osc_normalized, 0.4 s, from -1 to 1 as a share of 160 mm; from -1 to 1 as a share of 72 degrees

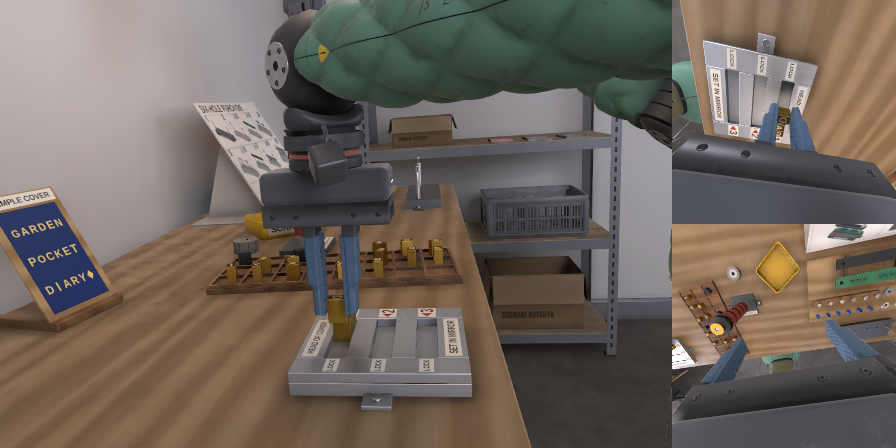R 766 -230 330, 0 0 -100, 0 -100 0, 110. L 670 366 62, 0 0 -100, 100 -9 0, 17. Camera 609 861 234, 11 -97 -20, -99 -10 -7

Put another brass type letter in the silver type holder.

[0.000, -0.003, -0.001, 0.000, 0.000, 0.000, -1.00, -0.001, -0.012, -0.058, -0.003, 0.002, 0.019, 1.00]
